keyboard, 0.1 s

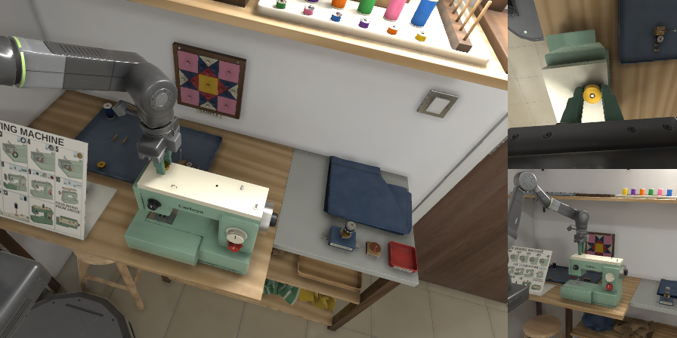R -149 608 495, 0 100 0, 26 0 97, 25. Base. Camera 892, 9 77 63, 99 -12 0

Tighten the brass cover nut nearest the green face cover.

> e5 x8
